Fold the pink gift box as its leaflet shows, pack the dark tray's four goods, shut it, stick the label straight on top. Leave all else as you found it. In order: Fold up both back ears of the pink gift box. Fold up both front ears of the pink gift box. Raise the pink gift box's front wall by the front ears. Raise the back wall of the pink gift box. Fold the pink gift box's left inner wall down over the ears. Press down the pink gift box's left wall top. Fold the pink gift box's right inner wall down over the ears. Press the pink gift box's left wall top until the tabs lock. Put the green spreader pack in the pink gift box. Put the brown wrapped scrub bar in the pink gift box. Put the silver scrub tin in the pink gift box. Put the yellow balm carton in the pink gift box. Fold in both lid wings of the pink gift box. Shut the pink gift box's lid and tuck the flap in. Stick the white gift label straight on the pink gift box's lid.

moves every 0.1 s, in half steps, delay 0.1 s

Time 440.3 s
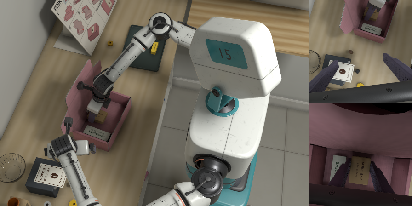C558 R447888477477597508536501593052e515791516 L438846416496593537599500511128e478791327

R500526500501500498510
R500512500
hold
hold
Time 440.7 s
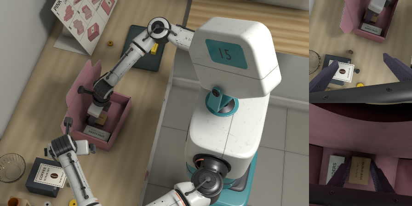C558 R447892477478597508536500593062e514793515 L438846416496593537599500511128e478791327

R500494503
R499468502
R500438500
R501414498e509448514
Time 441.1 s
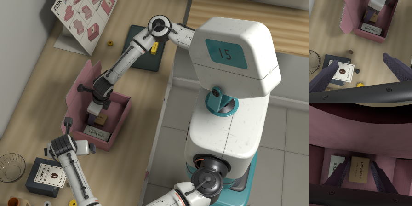C558 R447887478478597508536500593062e515791516 L437846416496593537599500511128e478791327

R505408506500502500519e516444519
R524426539500504500500e532450541
R545456577500506500500
R557480598500508500500
